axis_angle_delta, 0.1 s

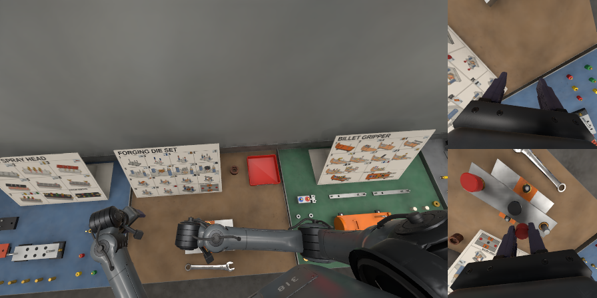R 236 73 170, 0 0 -100, -35 94 0, 27. L 396 281 147, 0 0 -100, -35 94 0, 63. Base. Head -29 69. Camera 209 -27 995, 32 -17 -93, -48 -88 0

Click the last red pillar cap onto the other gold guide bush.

right position: 0.1 4.2 0.7; rotation: 0.99 0.16 0.04 0.2; gripper: 0.0
left position: 0.0 0.0 0.0; gripper: 6.2
base: 0.0 0.0 0.0
